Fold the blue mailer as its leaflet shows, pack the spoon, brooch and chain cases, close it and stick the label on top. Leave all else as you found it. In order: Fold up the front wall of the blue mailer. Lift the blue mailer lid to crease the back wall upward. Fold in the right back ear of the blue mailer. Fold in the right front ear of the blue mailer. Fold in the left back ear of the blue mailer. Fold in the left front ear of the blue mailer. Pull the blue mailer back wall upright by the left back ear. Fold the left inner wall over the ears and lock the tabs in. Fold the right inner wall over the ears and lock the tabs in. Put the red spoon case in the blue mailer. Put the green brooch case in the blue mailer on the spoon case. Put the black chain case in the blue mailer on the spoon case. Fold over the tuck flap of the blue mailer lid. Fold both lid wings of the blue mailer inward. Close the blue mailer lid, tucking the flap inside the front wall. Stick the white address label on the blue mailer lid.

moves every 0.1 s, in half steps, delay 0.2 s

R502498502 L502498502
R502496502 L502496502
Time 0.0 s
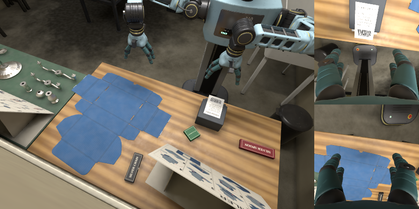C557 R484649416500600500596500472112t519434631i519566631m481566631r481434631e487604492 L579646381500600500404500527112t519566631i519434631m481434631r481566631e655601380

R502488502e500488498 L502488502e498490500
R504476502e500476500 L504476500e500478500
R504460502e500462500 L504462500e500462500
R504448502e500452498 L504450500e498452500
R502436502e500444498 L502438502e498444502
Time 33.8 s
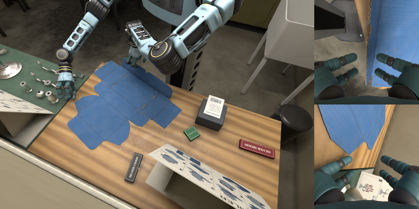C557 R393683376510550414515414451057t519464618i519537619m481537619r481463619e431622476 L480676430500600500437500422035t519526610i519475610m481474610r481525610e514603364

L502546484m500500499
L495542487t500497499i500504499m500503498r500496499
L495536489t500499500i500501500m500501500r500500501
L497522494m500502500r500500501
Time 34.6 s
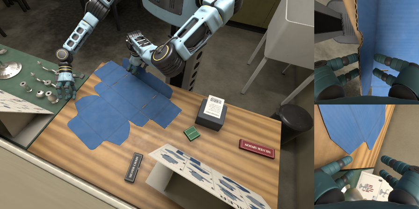C557 R393683376510550414515414451057t519464618i519537619m481537619r481463619e431622476 L480686426500600500434500424025t519521609i519479609m481479609r481521610e516606364

Lt500495500m500505500r500495499
Lt500495500i500505500m500505500r500495500
Lt500495500i500505500m500505500r500495500
Lt500495500i500505500m500505500r500495500
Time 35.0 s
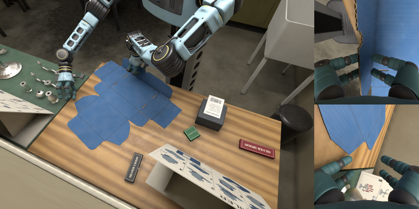C557 R393683376510550414515414451057t519464618i519537619m481537619r481463619e431622476 L480687426500600500435500424015t519515609i519484609m481484609r481516609e516607364

Lt500495500i500505500m500505500r500495500
Lt500495500i500505500m500505500r500495500
Lt500495500i500505500m500505500r500495500
Lt500501500i500499500m500499500r500495500
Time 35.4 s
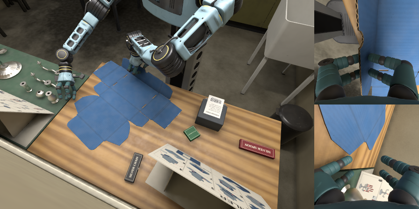C557 R393683376510550414515414451057t519464618i519537619m481537619r481463619e431622476 L480687427500600500435500424003t519509609i519490609m481490609r481510609e516607364

Lt500498498i500503497m500503497r500498498
Lt500493494i500510492m500510492r500492493
Lt500490491i500516486m500516486r500487487
Lt500489491i500517485m500517485r500485486
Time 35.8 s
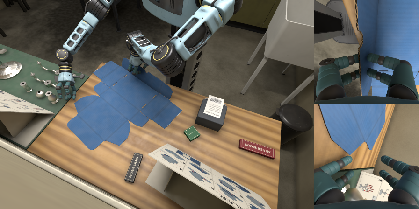C557 R393683376510550414515414451057t519464618i519537619m481537619r481463619e431622476 L480687426500600500435500424001t519508609i519490609m481490609r481508609e516606364

Lt500490492i500515487m500515487r500486487
Lt500490493i500514489m500514489r500486488
Lm500513489
hold
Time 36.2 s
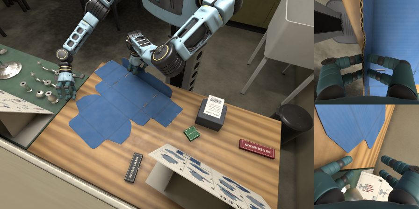C557 R393683375510550414515414451057t519464619i519537619m481537619r481463619e431622476 L480686426500600500434499424000t519507607i519493607m481493607r481507608e516606364

hold
L500488484504502504500
R504496500 L496474465507504507500
L492460451511504511500
R504494498 L490456446513504512500
L490456444512504514500
